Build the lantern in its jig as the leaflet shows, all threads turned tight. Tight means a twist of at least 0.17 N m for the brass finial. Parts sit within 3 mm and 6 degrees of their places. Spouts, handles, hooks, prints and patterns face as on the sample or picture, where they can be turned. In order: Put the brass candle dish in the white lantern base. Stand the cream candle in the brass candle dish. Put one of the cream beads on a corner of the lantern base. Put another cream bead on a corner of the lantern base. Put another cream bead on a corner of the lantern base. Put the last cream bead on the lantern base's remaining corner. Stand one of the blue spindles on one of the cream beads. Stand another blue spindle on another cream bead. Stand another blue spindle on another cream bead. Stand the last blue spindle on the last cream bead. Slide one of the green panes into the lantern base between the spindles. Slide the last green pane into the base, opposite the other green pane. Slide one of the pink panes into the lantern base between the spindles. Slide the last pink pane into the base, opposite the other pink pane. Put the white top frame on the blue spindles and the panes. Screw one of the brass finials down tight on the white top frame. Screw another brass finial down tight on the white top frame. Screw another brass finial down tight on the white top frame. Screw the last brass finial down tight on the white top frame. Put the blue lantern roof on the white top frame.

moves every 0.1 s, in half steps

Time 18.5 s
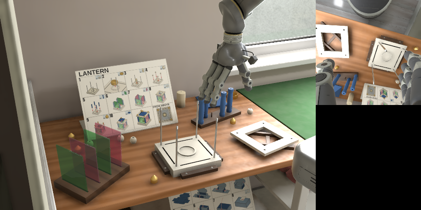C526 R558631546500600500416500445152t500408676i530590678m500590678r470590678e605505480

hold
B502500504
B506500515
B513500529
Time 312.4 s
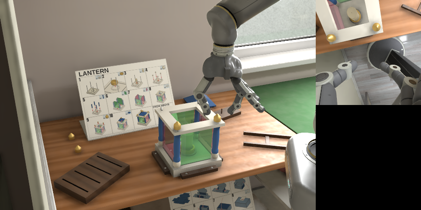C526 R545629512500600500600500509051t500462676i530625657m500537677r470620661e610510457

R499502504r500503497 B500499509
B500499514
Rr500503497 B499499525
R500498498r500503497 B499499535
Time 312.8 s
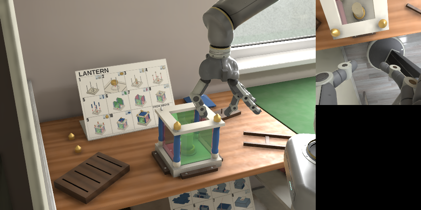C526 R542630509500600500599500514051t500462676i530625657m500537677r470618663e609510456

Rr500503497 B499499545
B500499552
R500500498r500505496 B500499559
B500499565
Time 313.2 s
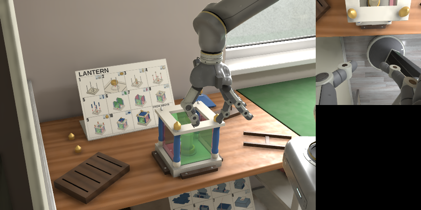C526 R535630496500600500596500528051t500462676i530625657m500537677r470616665e608510454

B499499570
Rr500505496 B499499574
Rr500505496 B500499578
B500499580
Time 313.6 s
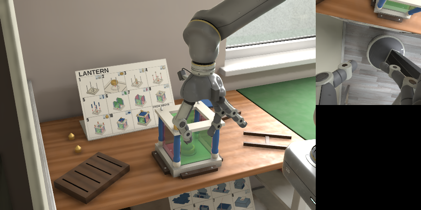C526 R527630475500600500587500549051t500462676i530625657m500537677r470622660e608510450

B500499580
Rr500502498 B499499580
B499499579
B500499577
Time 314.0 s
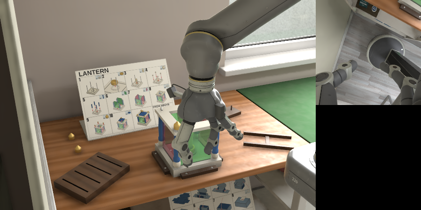C526 R524630448500600500571500571051t500462676i530625657m500537677r470623659e609510447

B500499573
B500499568
B500499563
B500499556
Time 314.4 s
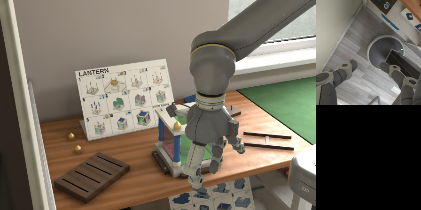C526 R527630429500600500556500583051t500462676i530625657m500537677r470623659e610510444

B500499549
B500499540
B500499532
B500499524
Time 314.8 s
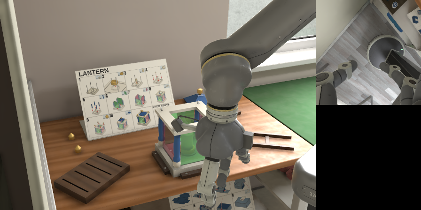C526 R531630415500600500543500590051t500462676i530625657m500537677r470623659e611510442

R498500502 B500499514
hold
B502499496
B504499488
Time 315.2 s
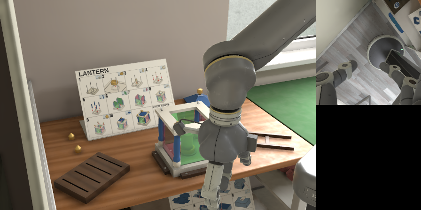C526 R531630413500600500541500591051t500462676i530625657m500537677r470623659e611510441

B507499481
B509499474
R500500502 B511499468
B514499461
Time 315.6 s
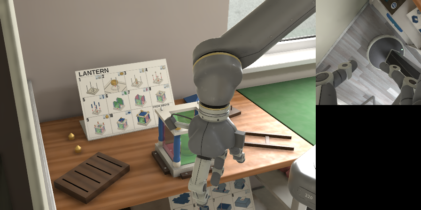C526 R527630417500600500547500588051t500462676i530625657m500537677r470623659e608510440

B516498455
B518498450
R498500500 B519498446
R498500500500502500500 B521498440
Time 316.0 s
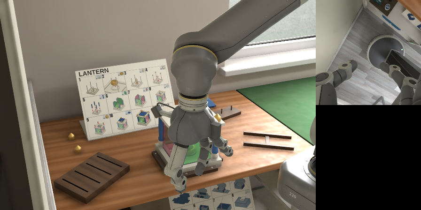C526 R516630429500600500562500578051t500462676i530625657m500537677r470623659e601510437

B523498435
B524498432
R500500502 B525498430
B526498426
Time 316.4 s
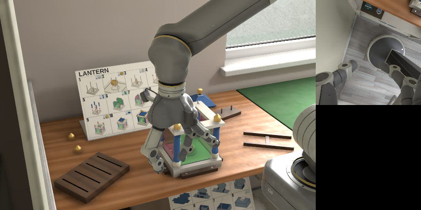C526 R506630447500600500579500562051t500462676i530625657m500537677r470623659e590510436

B526498425
B526497423
B527497422
B527497424
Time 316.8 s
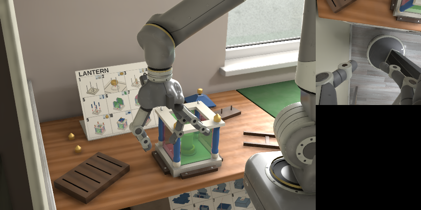C526 R500630469500600500592500540051t500462676i530625657m500537677r470623659e578510437

B527498426
B526498427
R500500500 B525498428
B524498431
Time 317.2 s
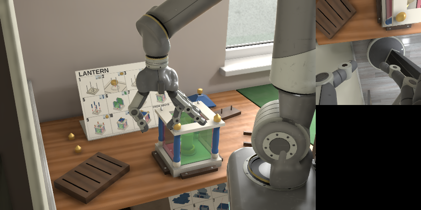C526 R498630488500600500598500520051t500462676i530625657m500537677r470623659e567510440

B523498434
B521498439
B520498443
B518498448
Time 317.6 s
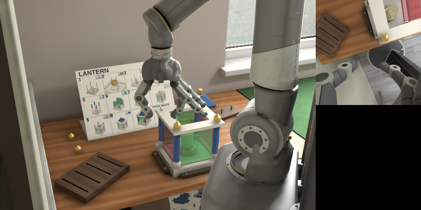C526 R502630509500600500600500496051t500462676i530625657m500537677r470623659e559510446

B516499454
B514499459
B512499464
B510499471
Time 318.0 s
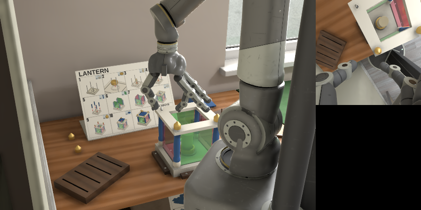C526 R505630519500600500599500484051t500462676i530625657m500537677r470623659e554510450

R500500498 B508499478
B505499484
R498500498500498500500 B502499491
hold
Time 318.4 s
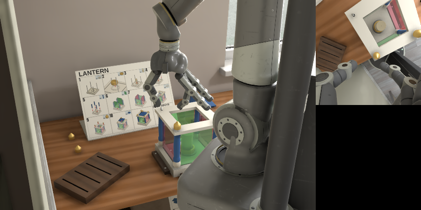C526 R507630524500600500598500479051t500462676i530625657m500537677r470623659e552510452

hold
hold
R491492504500498500500 B500500500
R475484509500494500500
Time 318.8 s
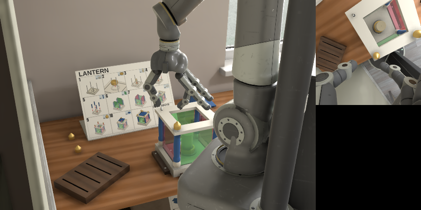C526 R506629524500600500598500480051t500462676i530625657m500537677r470623659e552510452

R449484520500490500500
R424490529500486500500
R407506536500482500500
R401522538500480500500
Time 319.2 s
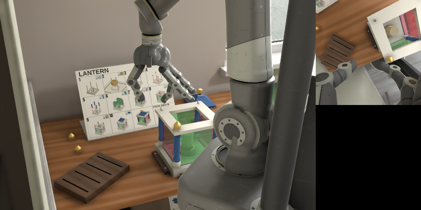C526 R494627529500600500599500488051t500462676i530625657m500537677r470623659e541511460

R401534538500480502500
R403540537500480502500
R407548534500480502500
R409552534500480502500
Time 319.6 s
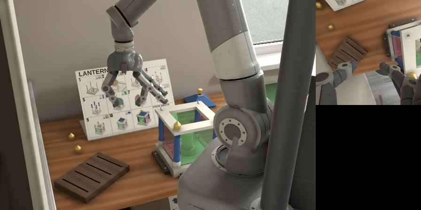C526 R470636538501600499600499506051t500462676i530625657m500537677r470623659e523517472

R411556534502482502500
R413560533503482504500
R415564533503482504500
R419566534500484502500
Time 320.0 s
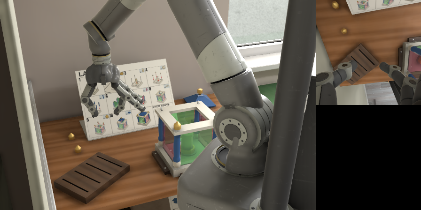C526 R451649545501600500598499520051t500462676i530625657m500537677r470623659e507527483

R421570532500484502500
R423572531502484502500
R424576529503484504500
R428580528501486504500
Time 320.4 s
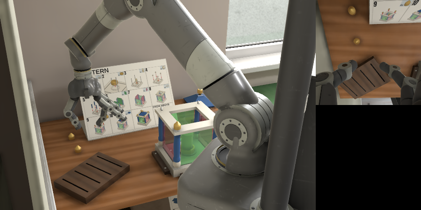C526 R433665551501600499595499532051t500462676i530625657m500537677r470623659e492543493

R440580526500488502500
R453576521502490502500e466568533
R472558512
R489536508503498504500
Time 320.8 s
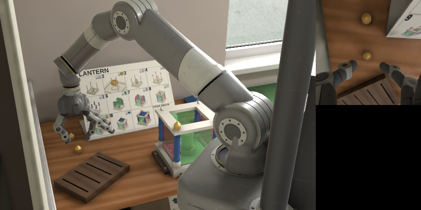C526 R423681555501600499592499538051t500462676i530624657m500537677r470623659e484558500

R498516502
hold
hold
hold
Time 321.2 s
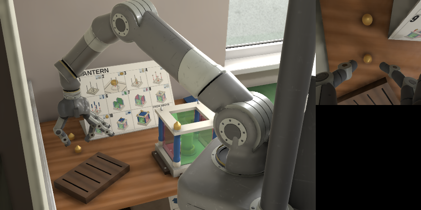C526 R422683556500600500592500539051t500462676i530624657m500537677r470623659e484559500

R500508502t500508500m500493500r500502498
R500516502t500512500m500489500
R498530502m500489500
R498536502t500512500m500489500
